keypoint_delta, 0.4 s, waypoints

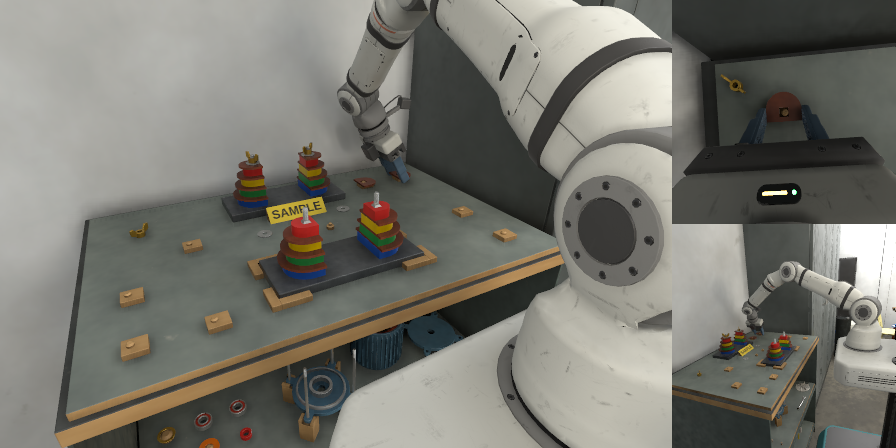R 144 343 926, 45 87 21, 44 0 -90, 49. Base. Camera 372, -1 46 89, 100 1 0

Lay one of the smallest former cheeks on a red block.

R477419410504499490495500508 B500500500
